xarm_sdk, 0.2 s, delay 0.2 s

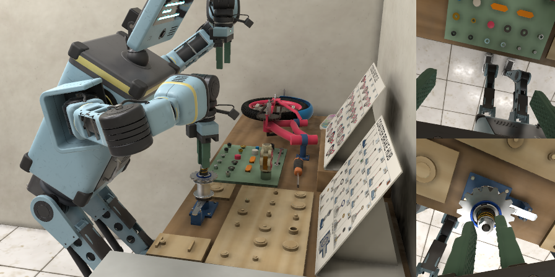R 391 -195 149, 0 0 -100, 57 -82 0, 23. L 354 213 354, 0 0 -100, 0 -100 0, 110. Base. Camera 715 -1389 627, -24 92 -32, 97 25 -1
right.set_servo_cartesian([391.0, -195.2, 148.5, -179.9, -0.1, 34.8])
right.set_gripper_position(177)
left.set_servo_cartesian([353.9, 213.1, 354.0, -180.0, 0.0, 0.2])
left.set_gripper_position(850)
base.move(0.0, 0.0, 0.0)

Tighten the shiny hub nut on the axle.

right.set_servo_cartesian([391.0, -195.3, 148.2, -179.9, -0.1, 34.6])
right.set_gripper_position(0)
left.set_servo_cartesian([354.0, 213.1, 353.9, -180.0, -0.1, 0.2])
base.move(-0.1, -0.1, 0.0)
